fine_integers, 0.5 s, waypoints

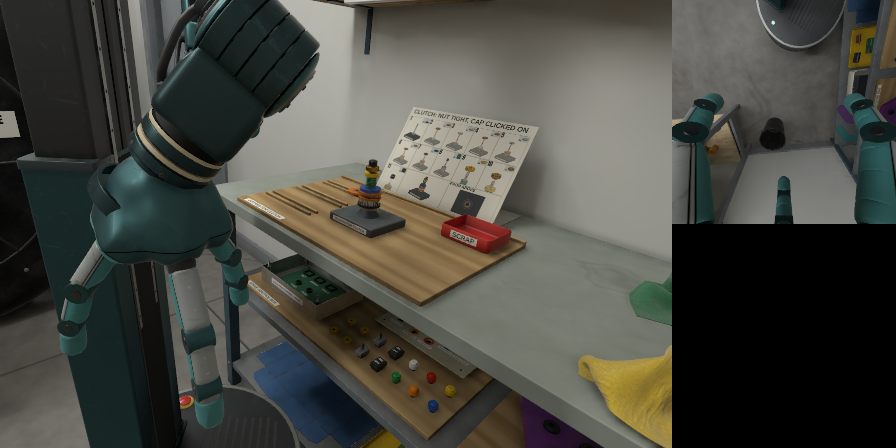R 134 -431 167, 0 0 -100, 100 0 0, 148, tips 0 -84 153, 73 42 153, -73 42 153. Base. Camera 233 -717 398, 10 92 -38, 99 -8 6
13387,-43104,16667,-22211,-22207,7,14780,0,-8415,15254,7269,4197,15260,-7269,4197,15261,0,0,0

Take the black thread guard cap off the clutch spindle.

13279,-43175,16683,-22220,-22214,-7,14780,0,-8412,15255,7268,4196,15261,-7268,4196,15261,-10,0,1123
